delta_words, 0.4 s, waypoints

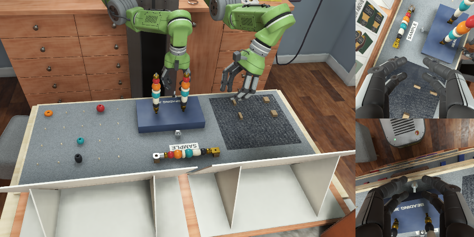R 32 690 868, 0 100 0, 100 0 -5, 28, tips 18 -22 146, 18 22 147, -18 22 146, -18 -22 147. L 210 578 700, -37 90 -21, -49 0 87, 31, tips 18 23 147, 18 -23 147, -18 -24 146, -18 24 147. Base. Camera 757, 4 71 70, 100 -6 0

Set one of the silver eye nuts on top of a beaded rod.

R left 1 down 24 near 1 cw 1 close 13t500506500i500491500m500493500r500508500 L right 0 open 1t500500499i500500500m500500500r500500500 B500500500
